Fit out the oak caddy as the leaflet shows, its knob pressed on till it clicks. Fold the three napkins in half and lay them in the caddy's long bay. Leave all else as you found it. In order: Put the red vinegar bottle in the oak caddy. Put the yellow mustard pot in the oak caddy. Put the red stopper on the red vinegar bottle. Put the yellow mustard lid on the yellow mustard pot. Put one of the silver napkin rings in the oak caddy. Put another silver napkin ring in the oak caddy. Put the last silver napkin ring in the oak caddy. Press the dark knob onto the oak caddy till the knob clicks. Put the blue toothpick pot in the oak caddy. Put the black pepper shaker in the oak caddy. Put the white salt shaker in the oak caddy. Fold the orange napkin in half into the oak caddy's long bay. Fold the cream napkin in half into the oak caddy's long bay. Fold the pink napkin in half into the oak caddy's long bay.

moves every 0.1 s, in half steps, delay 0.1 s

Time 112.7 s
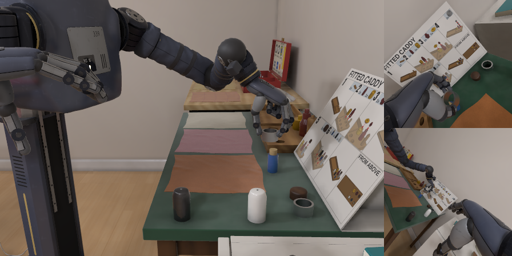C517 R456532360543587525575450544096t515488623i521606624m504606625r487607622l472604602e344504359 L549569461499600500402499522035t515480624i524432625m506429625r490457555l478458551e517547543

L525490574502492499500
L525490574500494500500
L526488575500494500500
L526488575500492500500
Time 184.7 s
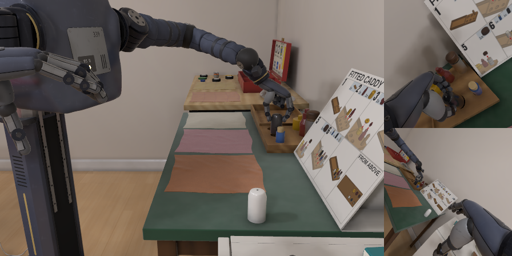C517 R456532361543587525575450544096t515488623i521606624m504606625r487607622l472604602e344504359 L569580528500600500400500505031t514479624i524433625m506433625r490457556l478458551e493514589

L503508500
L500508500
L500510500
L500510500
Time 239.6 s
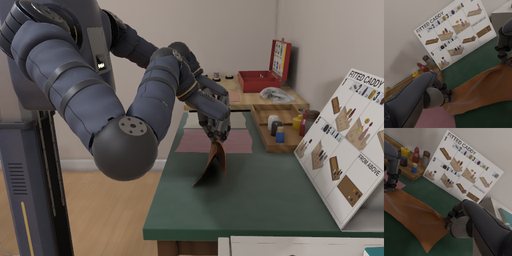C517 R511571449500599512600501495000t517551621i517565624m506545562r490543556l478542551e476546367 L515570494501599488400502504000t513456625i522453624m506444627r490457556l478458551e484548577

R500456500 L500454500
R500456500e521476505 L500456500
R500458500e521472505 L500460500
R500462500e521466502 L500462500e521470495
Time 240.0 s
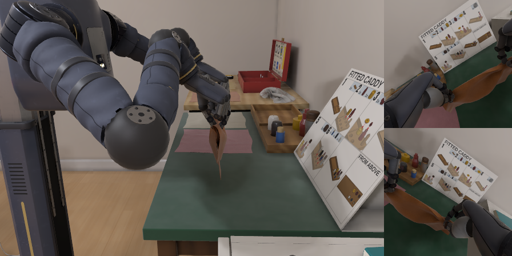C517 R512561449500599512600501495000t518551621i518564624m506545562r490543556l478542551e481541369 L515561494501599488400502504000t513456625i522453624m506444627r490457556l478458551e489544576

R501468502e517466500 L500468500e520464500
R500474500e513468498 L500474500e516468501
R500484500e509474496 L500484500e511474502
R500490500e506480495 L500490500e508480504
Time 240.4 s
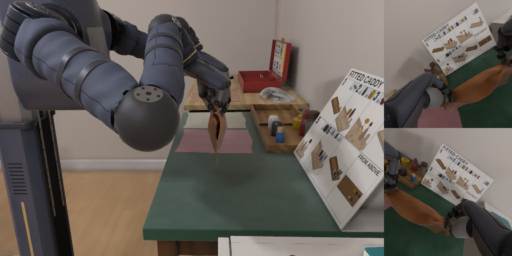C517 R512554449500599512600501495000t518551621i518564624m506545562r490543556l478542551e485535369 L515553494501599488400502504000t513456625i522453624m506444627r490457556l478458551e493538575

Re502488496 Le504488502
hold
hold
hold
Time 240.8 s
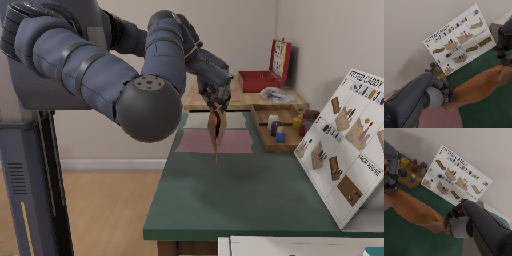C517 R512553449500599512600501495000t518551621i518564624m506545562r490543556l478542551e485532368 L515552494501599488400501504000t513456625i522453624m506444627r490457556l478458551e494535576

hold
hold
hold
hold
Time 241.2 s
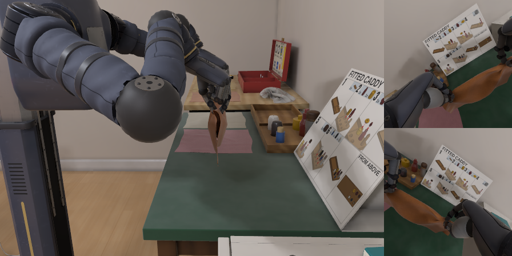C517 R512553449500599512600501495000t518551621i518564624m506545562r490543556l478542551e485532368 L515552494501599488400501504000t513456625i522453624m506444627r490457556l478458551e494535576

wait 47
B500500502
B500500507
B500500515
B500500522
B500500529
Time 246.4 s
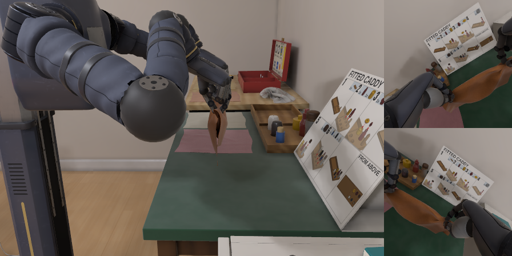C517 R512553451499599512600501497000t518551621i518564624m506545562r490543556l478542551e488532370 L515552496501599488400501502000t513456625i522453624m506444627r490457556l478458551e491535577

B500500535
L498500501 B500500542
B500500547
R500500503 B500500553
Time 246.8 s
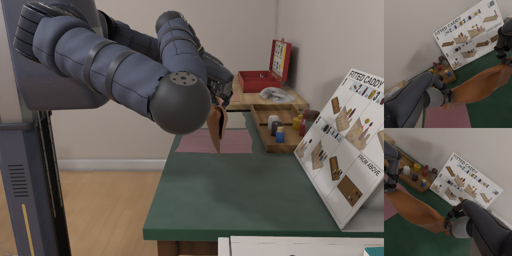C517 R514553462498599512600501508000t518551621i518564624m506545562r490543556l478542551e498532378 L512552506502599488400501492000t513456625i522453624m506444627r490457556l478458551e481535585

B500500558
B500500564
L498498501 B500500568
R498498501 B500500572
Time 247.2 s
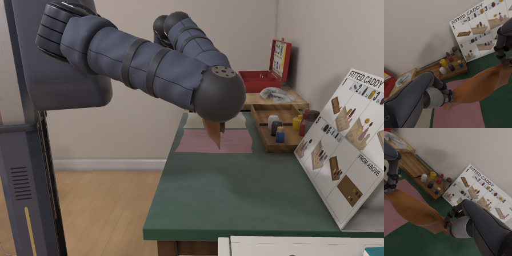C517 R515553480496599511597501524000t518551621i518564624m506545562r490543556l478542551e513532395 L505552523504599489403501475000t513456625i522453624m506444627r490457556l478458551e461535596

B500500575
B500500578
R500500500i502478491 B500500581
L498500501 B500500584
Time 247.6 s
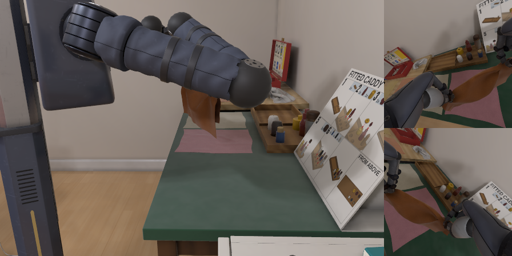C517 R511553503494599510589501545000t518551621i518564624m506545562r490543556l478542551e529532420 L492552543507599490411501454000t513456625i522453624m506444627r490457556l478458551e433535604

B500500585
B500500585
B500500586
B500500586
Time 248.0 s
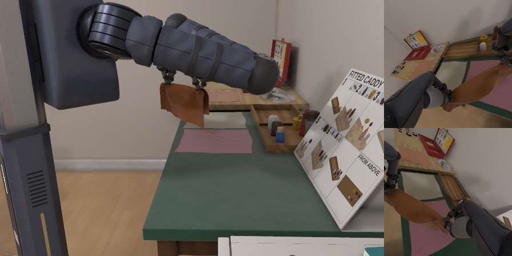C517 R501553528491599508575501566000t519551621i518564624m506545562r490543556l478542551e539532452 L472552562509599492426501433000t513456625i522453624m506444627r490457556l478458551e400535606

Rt500519490 B500500585
L500500500 B500500583
B500500582
B500500579
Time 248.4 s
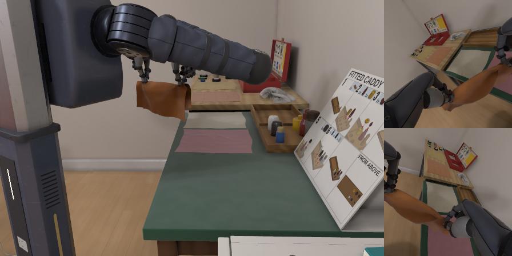C517 R485553549490599506556501583000t519551621i518564624m506545562r490543556l478542551e541532485 L449552575511599495445501417000t513456625i522453624m506444627r490457556l478458551e367535599

B500500576
B500500572
B500500568
B500500563
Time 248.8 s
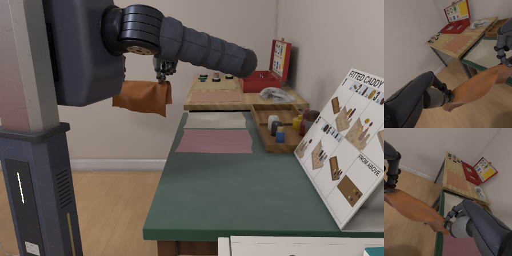C517 R466553564489599503535501594000t519551621i518564624m506545562r490543556l478542551e535532514 L425552581512599497465501406000t513456625i522453624m506444627r490457556l478458551e340535586

B500500558
L502500499 B500500553
B500500548
R502500499 B500500541
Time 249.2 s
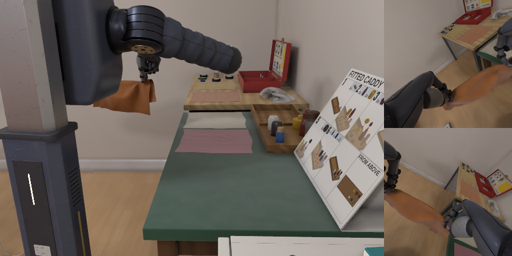C517 R449553573488599501518501598000t520551622i518564624m506545562r490543556l478542551e526532536 L406552582512599499482501402000t513456625i522453624m506444627r490457556l478458551e322535572

B500500535
B500500528
B500500522
L503498500 B500500515
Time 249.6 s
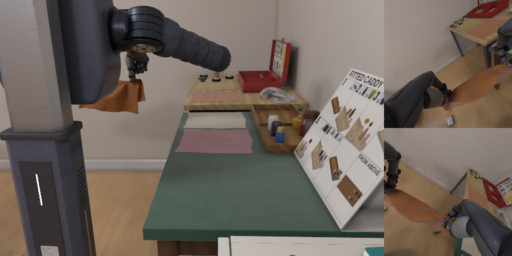C517 R439553576488599500507501600000t520551621i518564624m506545562r490543556l478542551e519532548 L395552581512599501493501400000t513456625i522453624m506444627r490457556l478458551e312535561

R502500499 B500500508
B502500502
B508500500
R501500502 B518500499
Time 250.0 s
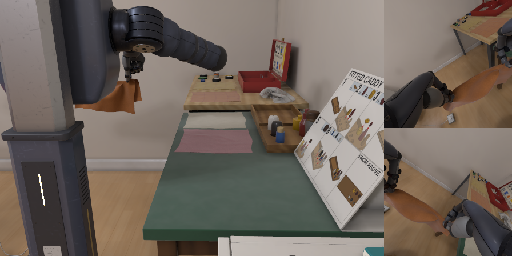C517 R436553577488599500504501600000t520551621i518564624m506545562r490543556l478542551e517532551 L392552580512599501496502400000t513456625i522453624m506444627r490457556l478458551e310535559

B527500499
L500504507 B536500499
B544500499
B551500500
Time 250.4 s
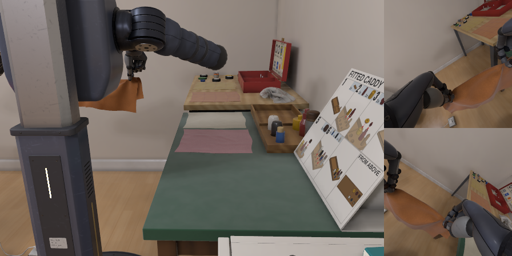C517 R437553588488599500505501600000t520551621i518564624m506545562r490543556l478542551e518532562 L392552591512599501496502400000t513456625i522453624m506444627r490457556l478458551e311535570

B557500500
B563500500
B567500499
B569500499
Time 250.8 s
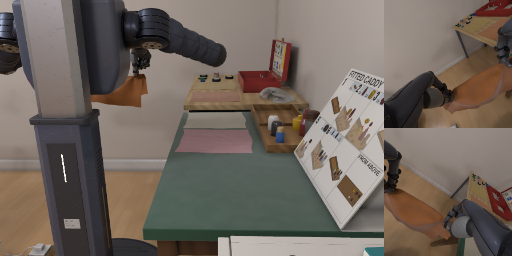C517 R438553612488599500505501600000t520551622i518564624m506545562r490543556l478542551e519532586 L394552615512599501496502400000t513456625i522454624m506444627r490457556l478458551e312535594

B570500500
B570500500
B569500500
B566500499
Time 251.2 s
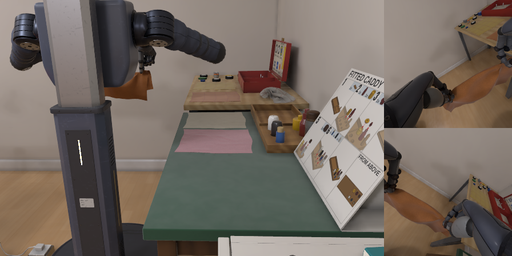C517 R440553642488599500505501600000t520551622i518564624m506545562r490543556l478542551e521532616 L395552645512599501496501400000t513456625i522454624m506444627r490457556l478458551e313535624

B563500499
B558500500
B551500500
B544500500
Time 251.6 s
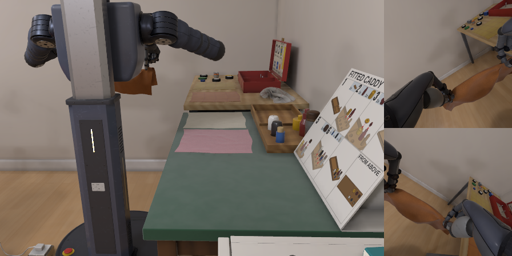C517 R441553669488599499505501600000t520551622i518564624m506545562r490543556l478542551e522532643 L397552673512599501496501400000t513456625i522454624m506444627r490457556l478458551e315535651

B536500500
B528500500
B518500500
B509500500
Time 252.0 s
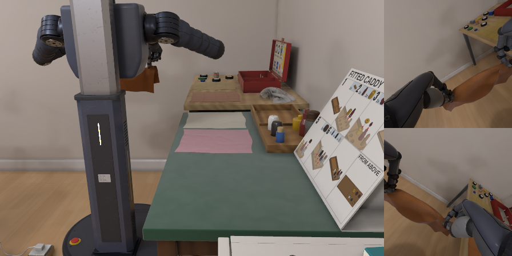C517 R442553686488599499505501600000t520551622i518564624m506545562r490543556l478542551e523532659 L398552689512599501496501400000t513456625i522454624m506444627r490457556l478458551e316535668

B502500498
B500500493
B499500485
B500500478
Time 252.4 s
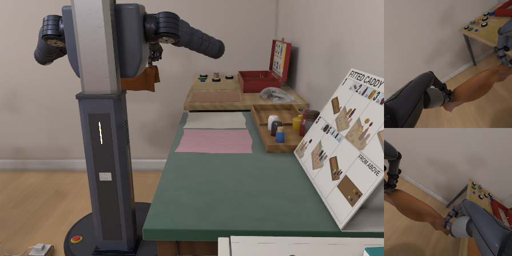C517 R443553687488599500506501600000t520551622i518564624m506545562r490543556l478542551e524532660 L398552691512599501495502400000t513456625i522454624m506444627r490457556l478458551e316535671

R503500500 B500500472
L502500499 B500500466
B500500459
B500500453
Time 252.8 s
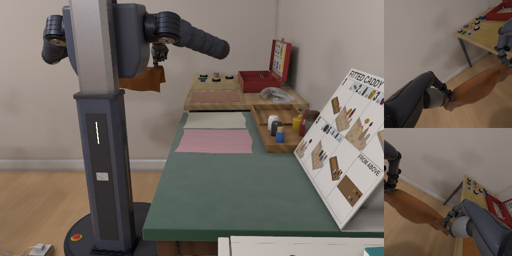C517 R451553685488599501514501599000t520551622i518564624m506545562r490543556l478542551e529532651 L407552692512599500487501401000t513456625i522454624m506444627r490457556l478458551e324535678

L503500500 B500500447
B500500442
R502500499 B500500437
B500500433
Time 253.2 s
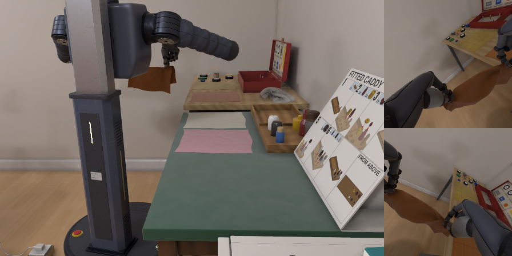C517 R466553678488599502529501596000t520551622i518564624m506545562r490543556l478542551e538532633 L424552692512599498472501404000t513456625i522454624m506444627r490457556l478458551e339535691

B500500429
B500500426
B500500422
B500500419
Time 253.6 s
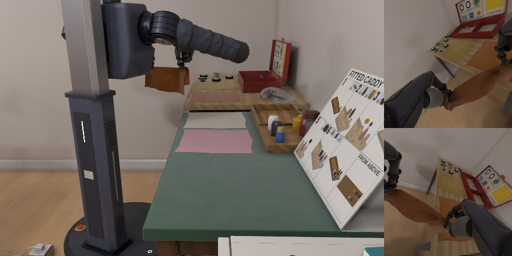C517 R484553666489599505548501588000t520551622i518564624m506545562r490543556l478542551e545532606 L446552688511599496452501412000t513456625i522453624m506444627r490457556l478458551e363535705

B500500417
B500500416
B500500415
B500500414
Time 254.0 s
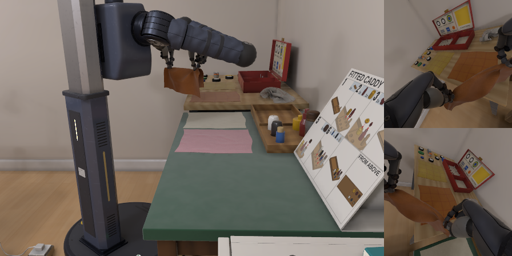C517 R501553646491599507568501573000t519551622i518564624m506545562r490543556l478542551e546532574 L470552678510599493432501426000t513456625i522453624m506444627r490457556l478458551e394535714

B500500414
B500500414
B500500416
B500500418
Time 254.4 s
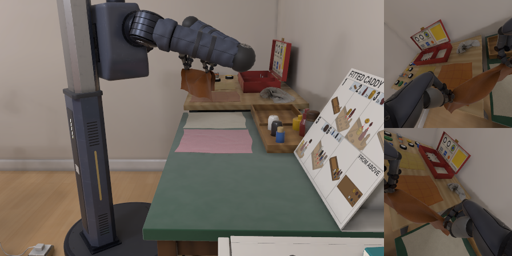C517 R514553623493599510584501553000t519551622i518564624m506545562r490543556l478542551e539532541 L491552661508599491416501446000t513456625i522453624m506444627r490457556l478458551e427535716

B500500420
B500500423
B500500426
B500500430
